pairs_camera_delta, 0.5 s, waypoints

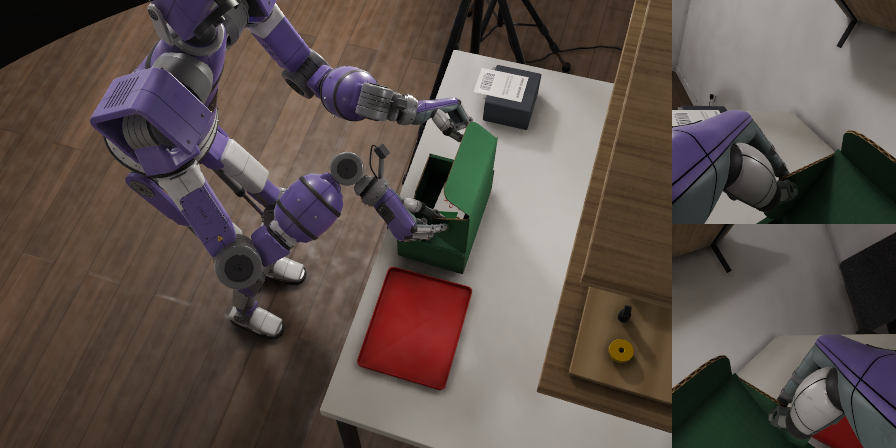R 214 1 1668, 91 14 40, 8 87 -49, 0, tips 18 39 124, 16 53 126, 6 45 62, -10 43 55. L 286 -181 1765, 66 75 9, -70 65 -29, 0, tips 16 -41 124, 16 -55 125, 6 -44 63, -10 -42 56. Base. Camera 1654, -9 -49 -87

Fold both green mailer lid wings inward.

R: position x=-12 y=-9 z=+24 rotation rx=-1.1 ry=+3.6 rz=-0.5 grip=+1 thumb thumb_x=+3 thumb_y=+14 thumb_z=-5 index index_x=+3 index_y=-16 index_z=-6 middle middle_x=+0 middle_y=+0 middle_z=+0 ring ring_x=+0 ring_y=+0 ring_z=+0 | L: position x=-21 y=+13 z=+11 rotation rx=-1.5 ry=+2.6 rz=-3.2 thumb thumb_x=+0 thumb_y=-14 thumb_z=-5 index index_x=+3 index_y=+15 index_z=-6 middle middle_x=+0 middle_y=-1 middle_z=-1 ring ring_x=+0 ring_y=-1 ring_z=+0 | base forward=+0 left=+0 turn_left=+0.0
